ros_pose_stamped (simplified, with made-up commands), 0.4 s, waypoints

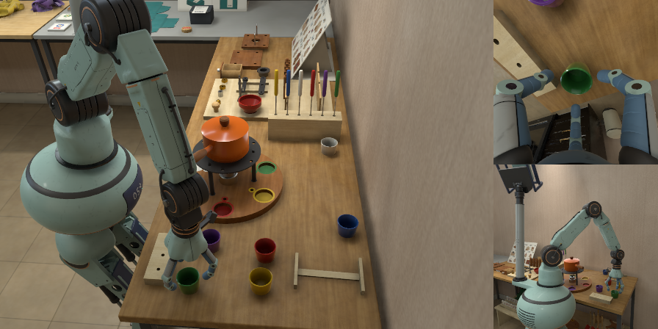R 294 -302 59, -10 0 -99, 49 -87 -5, 75, tips 0 -46 146, 39 23 146, -40 23 146. Base. Camera 518 -928 882, -9 78 -62, 100 9 -3
pose: {position: {x: 0.2936, y: -0.3021, z: 0.0593}, orientation: {x: -0.965, y: -0.256, z: 0.050, w: 0.015}}
gripper: {position: 0.0752}
thumb: {thumb_x: 0.0000, thumb_y: -0.0460, thumb_z: 0.1461}
index: {index_x: 0.0391, index_y: 0.0227, index_z: 0.1462}
middle: {middle_x: -0.0395, middle_y: 0.0228, middle_z: 0.1464}
base: {forward: 0.0000, left: 0.0000, turn_left: 0.000}

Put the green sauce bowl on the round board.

pose: {position: {x: 0.2939, y: -0.3014, z: 0.0354}, orientation: {x: -0.964, y: -0.260, z: 0.050, w: 0.014}}
gripper: {position: 0.0758}
thumb: {thumb_x: 0.0000, thumb_y: -0.0462, thumb_z: 0.1462}
index: {index_x: 0.0394, index_y: 0.0229, index_z: 0.1463}
middle: {middle_x: -0.0402, middle_y: 0.0227, middle_z: 0.1464}
